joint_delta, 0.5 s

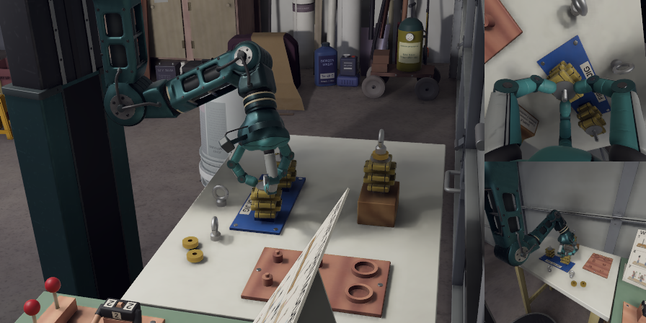R joints -18 -8 124 -36 -95 -124, 353 20 70, 0 0 -100, -67 74 0, 30, tips 0 -24 136, 20 12 136, -19 11 136. Torso joints 729. Base. Camera 904 -974 647, -47 78 -42, 87 50 -5

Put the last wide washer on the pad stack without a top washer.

R500500499500500500506t500497500i503502500m497502500 B500500500
